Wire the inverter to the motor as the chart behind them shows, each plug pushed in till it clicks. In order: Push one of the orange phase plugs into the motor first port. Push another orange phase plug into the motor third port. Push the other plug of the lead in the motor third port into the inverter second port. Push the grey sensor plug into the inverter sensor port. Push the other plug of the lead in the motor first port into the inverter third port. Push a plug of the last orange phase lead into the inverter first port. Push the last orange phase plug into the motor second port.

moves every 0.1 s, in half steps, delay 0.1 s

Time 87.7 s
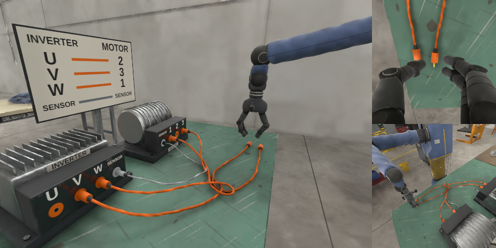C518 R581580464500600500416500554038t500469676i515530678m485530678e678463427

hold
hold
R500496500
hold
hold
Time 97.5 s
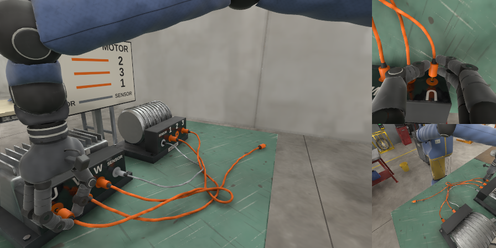C518 R436578331501600500457500409012t500481676i515513677m485518678e532453368

R489498502
R492498503
R492496503
R490496504
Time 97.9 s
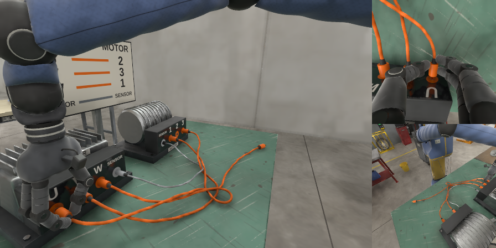C518 R434578332501600500458500409012t500481676i515512677m485518678e531454367

R488496503
R488498503
R489496505
R487496506
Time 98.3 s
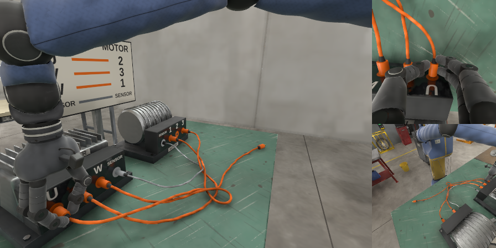C518 R433578332501600499458500409012t500481676i515512677m485517678e530454366

R484496505
R484496505
R488498503
R494498502
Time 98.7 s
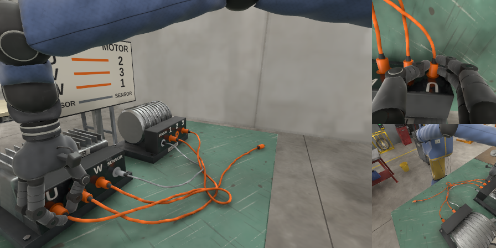C518 R431578333501600499458500409012t500481676i515512677m485517678e529455365

R497498499
R502498496
hold
R502498496
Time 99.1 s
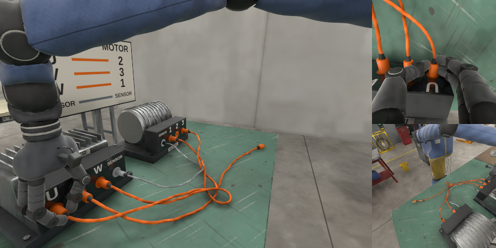C518 R431578333501600500458500409012t500481676i515512677m485518678e529455365

R502496496
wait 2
Rt500527487i500479490m500477490
Rt500518492i500489494m500486494
Rt500501498i500506499m500501498
Rt500490501i500516501m500511500
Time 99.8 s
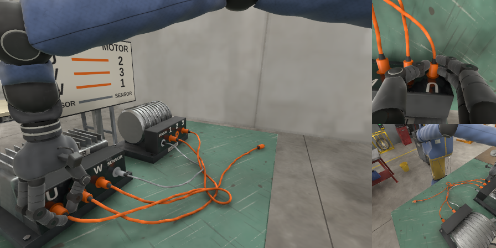C518 R431578333501600500458500409013t500480676i515513677m485518678e530454366

Rt500488501i500517501m500512500
Rt500488501m500511501
Rt500495501i500505501m500504501
Rt500500501i500501500
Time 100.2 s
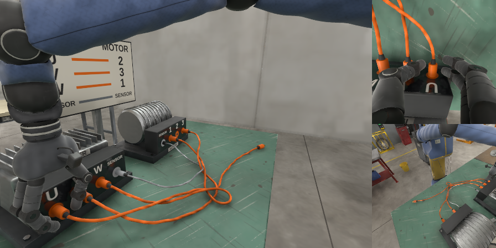C518 R432578332500600500457500410040t500468676i515530678m485530678e530454366

Rt500502500m500499500
hold
R503492498
R510470494502500503500
R520448490502500511500e529460524
R540440482503500524500
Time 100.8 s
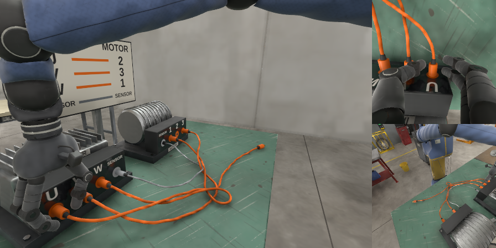C518 R432576332500600500457500410038t500469677i515530678m485530678e531453367

R557444474506502536500
R570454479506508543500
R580470499504516547500
R590486519499522548500e605498602
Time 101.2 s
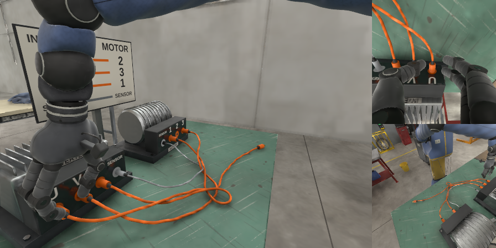C518 R442565329477597505456494411038t500469677i515530678m485530678e546443381

R597494540497528540500
R597496559495532529500
R593500572494534516500e591514573
R590502578492534505500e589506562
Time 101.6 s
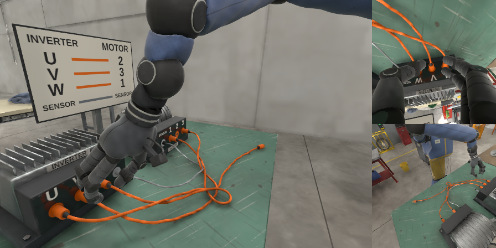C518 R461562337451587512443479421038t500469677i515530678m485530678e567442400

R587502577491532501500e585504552
R588502579490534499500e589504550
R589502581490534499500e591506546
R587500582491534501500e593506543
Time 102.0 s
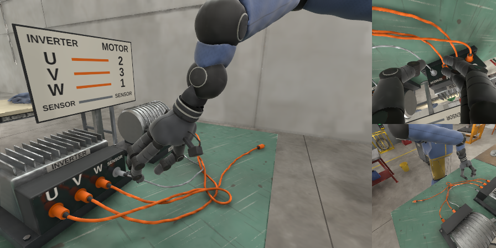C518 R480563353452586518427471438038t500469677i515530678m485530678e586443412

R587500582491534501500e596506539
R588500579493534500500e596508536
R588500579494534502500e599510532
R587500577494536502500e599512529
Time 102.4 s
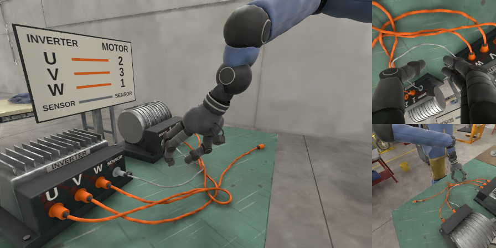C518 R498564371456587523415467460038t500469677i515530678m485530678e606444420

R588498579494536502500e602512526
R587500577494534502500e605516523
R588500579495534503500e606518518
R589502581495536503500e608520514
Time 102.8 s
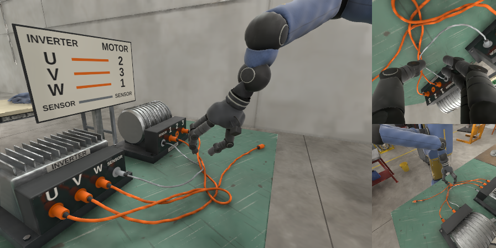C518 R517564388460587529408463484038t500469677i515530678m485530678e628446425

R588500579495536503500e609522511
R588498579495536503500e609524507
R588498579498534504500e608528502
R586500580498534504500e608530498
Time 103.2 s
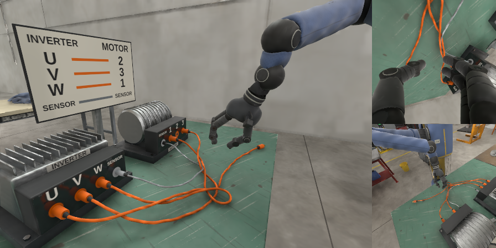C518 R534565403465587534408461506038t500469677i515530678m485530678e651450427

R588500579498536504500e606532495
R587498577496536505500e605534490
R587500577496536505500e603536487
R586500580498534504500e599538485
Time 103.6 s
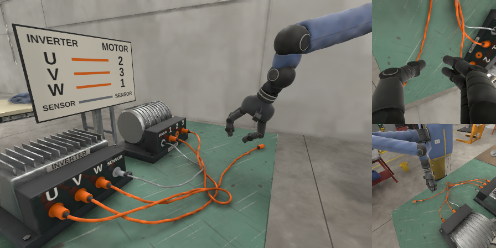C518 R555565422472587540416458533038t500469677i515530678m485530678e673456426

R586500580488534500500e591532480
R586502583477536493500
R583514582461536487500
R578526578450534482500
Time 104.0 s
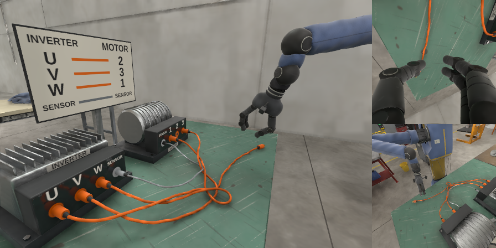C518 R573566439481591537427462556038t500469677i515530678m485530678e692462422

R567540569450532482500e490510506
R555548557457530485500e474508512
R541546543472522489500e480512510
R529538527487514494500e490514506
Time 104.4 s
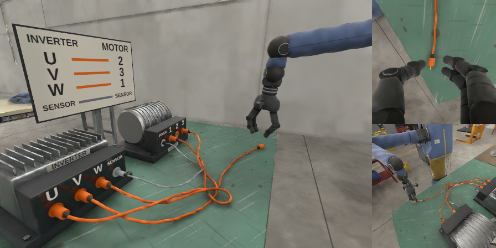C518 R588575454497600506440493580038t500469677i515530678m485530678e692465422

R514520510e493510504
hold
R499496498
hold
